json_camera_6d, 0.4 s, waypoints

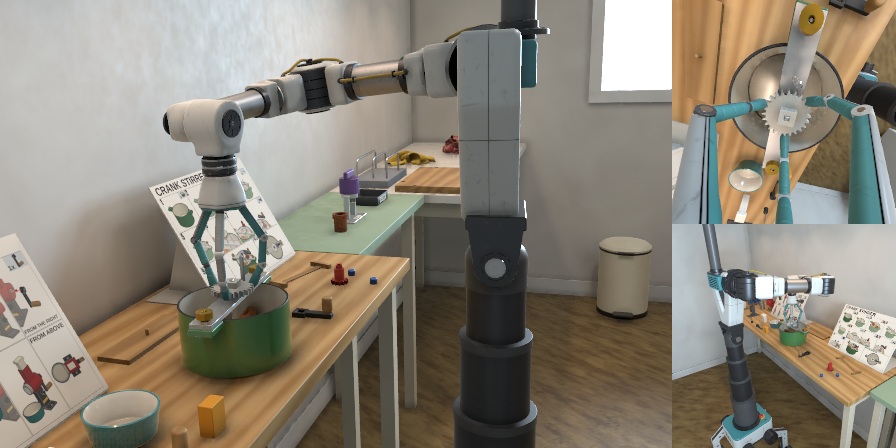R -190 111 1266, 5 97 24, 86 8 -51, 67, tips 0 -35 199, 36 21 199, -36 22 199. Base. Camera 542, -4 -97 -24
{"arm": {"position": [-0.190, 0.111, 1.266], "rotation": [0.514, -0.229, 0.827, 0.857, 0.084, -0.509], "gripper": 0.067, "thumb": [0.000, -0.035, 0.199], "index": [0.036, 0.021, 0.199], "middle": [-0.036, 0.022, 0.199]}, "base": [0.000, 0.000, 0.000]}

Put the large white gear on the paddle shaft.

{"arm": {"position": [-0.190, 0.119, 1.268], "rotation": [0.514, -0.229, 0.827, 0.857, 0.084, -0.509], "gripper": 0.052, "thumb": [0.000, -0.015, 0.194], "index": [0.011, 0.006, 0.193], "middle": [-0.011, 0.006, 0.193]}, "base": [0.000, 0.000, 0.000]}
